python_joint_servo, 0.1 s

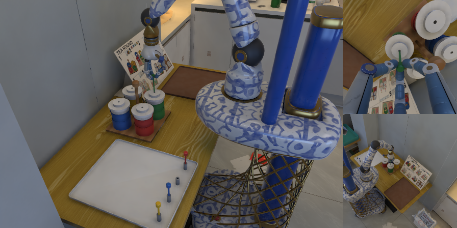R joints 19 21 22 120 -12 40 -8, 445 0 962, 1 0 -100, 95 32 1, 10, tips 0 -13 146, 12 7 146, -11 6 146. Torso joints 572. Base. Camera -36 970 1558, 30 -74 -60, -93 -37 -1
arm.servo_j([0.335, 0.364, 0.388, 2.100, -0.216, 0.705, -0.133])
arm.gripper.move(0.010)
arm.move_thumb(0.000, -0.013, 0.146)
arm.move_index(0.012, 0.007, 0.146)
arm.move_middle(-0.011, 0.006, 0.146)
torso.move(0.572)
base.move(0.000, 0.000, 0.000)

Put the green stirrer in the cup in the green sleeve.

arm.servo_j([0.330, 0.377, 0.383, 2.107, -0.224, 0.686, -0.126])
arm.gripper.move(0.000)
arm.move_thumb(0.000, -0.001, 0.140)
arm.move_index(-0.003, -0.001, 0.137)
arm.move_middle(0.004, -0.002, 0.137)
